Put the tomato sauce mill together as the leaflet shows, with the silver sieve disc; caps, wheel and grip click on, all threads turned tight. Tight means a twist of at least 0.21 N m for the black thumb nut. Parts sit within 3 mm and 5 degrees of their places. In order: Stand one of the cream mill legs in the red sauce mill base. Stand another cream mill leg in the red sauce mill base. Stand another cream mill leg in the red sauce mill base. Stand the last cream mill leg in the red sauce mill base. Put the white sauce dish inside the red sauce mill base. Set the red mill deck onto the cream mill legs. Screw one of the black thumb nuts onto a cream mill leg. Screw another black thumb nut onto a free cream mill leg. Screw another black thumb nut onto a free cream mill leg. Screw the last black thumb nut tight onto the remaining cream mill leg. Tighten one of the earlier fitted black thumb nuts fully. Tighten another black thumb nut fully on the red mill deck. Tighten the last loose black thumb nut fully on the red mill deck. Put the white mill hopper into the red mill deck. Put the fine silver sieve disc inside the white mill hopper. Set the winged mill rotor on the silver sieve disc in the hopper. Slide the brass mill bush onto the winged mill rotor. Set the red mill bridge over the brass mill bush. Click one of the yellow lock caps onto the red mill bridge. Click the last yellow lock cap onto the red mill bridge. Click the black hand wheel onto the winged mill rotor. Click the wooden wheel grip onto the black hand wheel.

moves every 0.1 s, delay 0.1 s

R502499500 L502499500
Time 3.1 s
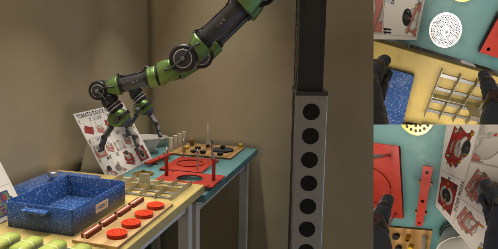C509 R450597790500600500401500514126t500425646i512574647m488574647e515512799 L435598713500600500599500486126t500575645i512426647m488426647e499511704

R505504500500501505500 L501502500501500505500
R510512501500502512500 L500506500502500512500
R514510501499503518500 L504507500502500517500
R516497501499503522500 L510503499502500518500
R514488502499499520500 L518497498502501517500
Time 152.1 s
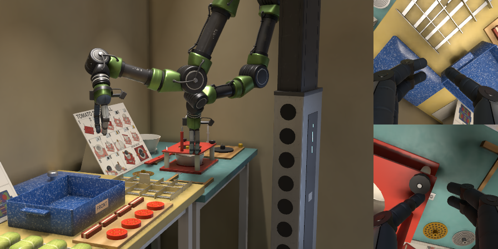C509 R506607753499600499510499401031t500476645i512525647m488525646e572534791 L429571661500600500537500407027t500523645i512479647m488479647e504531704

R519500510501490499500t500496501
R518500508502491498500t500494501
R517500507t500493501
Rt500494501
hold
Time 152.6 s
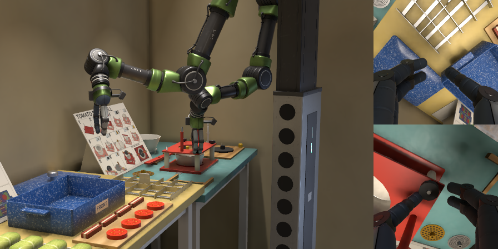C509 R509607756499600500521500402038t500470646i512525647m488525646e577536795 L429570662500600500537500407027t500523645i512479647m488479647e504531704

Rt500501500
Rt500502500
R499500499t500503500
R501499500500499500500t500504499
R503498500499494501500t500505499
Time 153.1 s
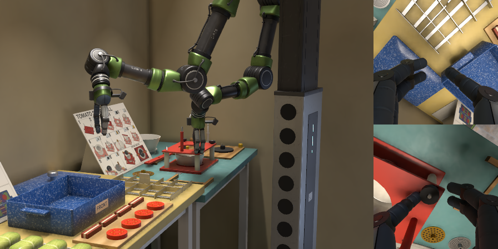C509 R510607756500600501520501402038t500469646i512525647m488525646e577535795 L429571661500600500537500407027t500523645i512479647m488479647e503531704

R503496500499490501500t500506499
R503487500499490500500t500506499
R502476500500493500500t500503499i500504500m500504501
R503462502
R506454508t500499499m500504500
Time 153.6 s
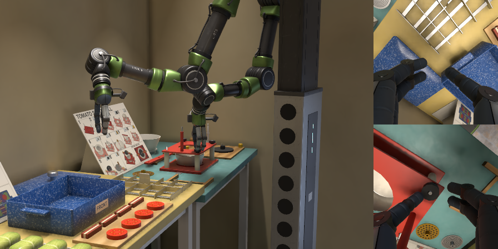C509 R510601756500600500530500405037t500473645i512528647m488527647e580536797 L429570661500600500537500407027t500523645i512479647m488479647e503531704

R511452519500499500500t500497500
R515456531
R520467545500499500500
R523477555t500499500
R522489564
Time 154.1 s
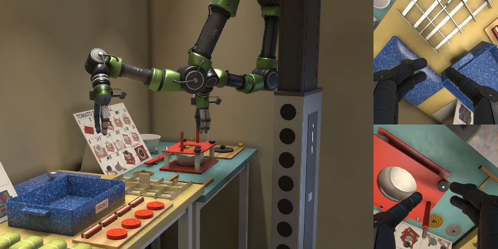C509 R516585768500600499531500405041t500471645i512529647m488529646e589538806 L429570661500600500537500407027t500523645i512479647m488479647e504531704

R519498568501499500500t500499500
R515507570
R511513571501498500500
R506517570
R502520570
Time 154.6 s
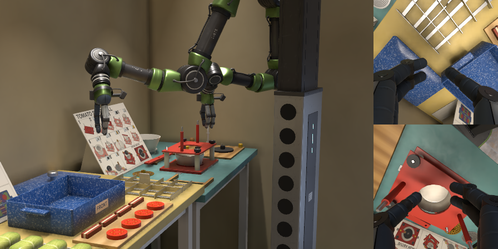C509 R521587796500600499533499406042t500470645i512529647m488529646e605538815 L429570661500600500537500407027t500523645i512479647m488479647e503531704

R498523569501499501500
R495525569501498501500
R492527568
R490528568
R489529567501499501500
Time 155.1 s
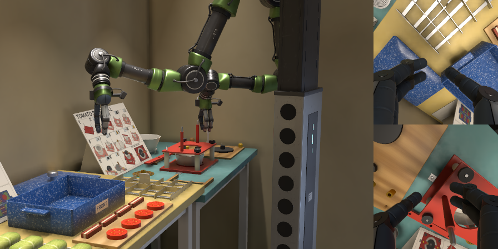C509 R518596821500600499535499406042t500470645i512529647m488529646e611537813 L429570661500600500537500407027t500523645i512479647m488479647e503531704

R488530567501498501500
R489531567
R489531566
R492530563
R493528558501499500500
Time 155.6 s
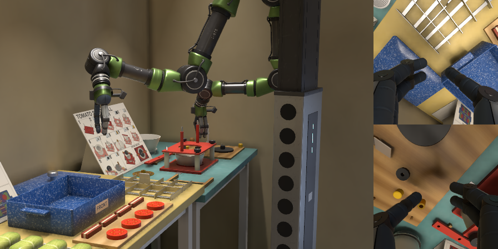C509 R513608847500600499536500407042t500470645i512529647m488529646e604538809 L429570661500600500537500407027t500523645i512479647m488479647e503531704

R496523547
R498517536
R500510522
hold
hold
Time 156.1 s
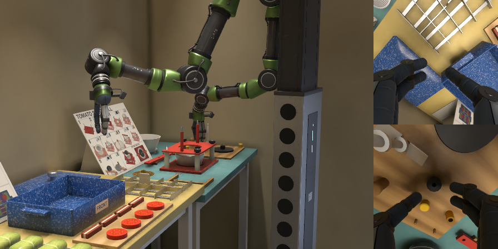C509 R512616863500600500537500407042t500470645i512529647m488529646e594539811 L429570662500600500537500407027t500523645i512479647m488479647e503531704

R501500501500500501500
hold
hold
hold
R501506501500500500500
R500513501
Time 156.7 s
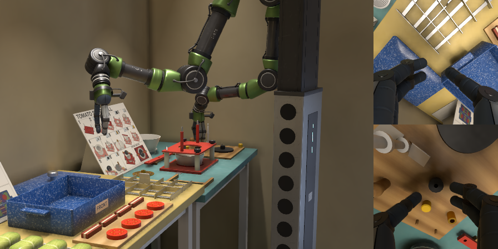C509 R512616864499600500537500407042t500470645i512529647m488529646e594539811 L429570661500600500537500407027t500523645i512479647m488479647e503531704

R500520501
R500523500t500504500i500496500m500496500
R501521500t500503500i500497500m500498500
R501518500t500510498i500492498m500493499
R502511500t500502500i500498500m500499500
